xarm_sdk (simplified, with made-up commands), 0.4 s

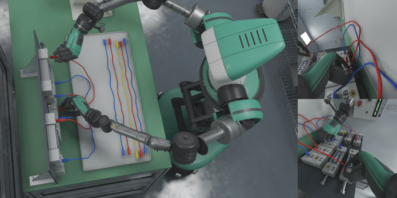R 763 -129 259, 85 2 -52, -2 100 0, 3, tips 15 35 124, 17 62 127, 7 45 63, -11 43 56, -22 42 51. L 765 15 55, 84 -11 -52, 5 99 -12, 8, tips 15 -31 125, 15 -63 125, 7 -43 72, -10 -41 62, -21 -39 56. Base. Camera 719 570 1592, -19 -33 -93, -97 20 13
right.set_servo_cartesian([762.9, -129.0, 259.2, 180.0, 58.6, -179.0])
right.set_gripper_position(25)
right.move_thumb(14.8, 35.4, 124.2)
right.move_index(17.0, 61.7, 126.6)
right.move_middle(6.8, 44.8, 63.3)
right.move_ring(-10.5, 42.6, 56.0)
right.move_little(-21.8, 41.8, 50.8)
left.set_servo_cartesian([765.4, 15.1, 54.7, -166.9, 57.4, -172.0])
left.set_gripper_position(68)
left.move_thumb(15.3, -30.6, 124.6)
left.move_index(15.4, -63.3, 125.4)
left.move_middle(6.6, -43.3, 72.3)
left.move_ring(-9.7, -40.9, 61.9)
left.move_little(-21.3, -39.3, 56.1)
base.move(0.0, 0.0, 0.0)

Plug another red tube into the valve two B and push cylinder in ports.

right.set_servo_cartesian([755.3, -128.4, 257.6, 179.9, 58.1, -180.5])
right.set_gripper_position(78)
right.move_thumb(14.9, 31.2, 124.2)
right.move_index(15.0, 63.8, 125.4)
right.move_middle(5.8, 44.4, 71.5)
right.move_ring(-10.2, 40.1, 61.2)
right.move_little(-20.9, 39.5, 56.0)
left.set_servo_cartesian([756.2, 14.4, 52.9, -166.9, 57.4, -169.0])
left.set_gripper_position(71)
left.move_thumb(15.1, -30.6, 124.6)
left.move_index(15.0, -63.7, 125.4)
left.move_middle(6.6, -43.3, 74.3)
left.move_ring(-9.7, -41.0, 65.3)
left.move_little(-21.5, -39.3, 58.7)
base.move(-0.5, 0.0, 0.0)
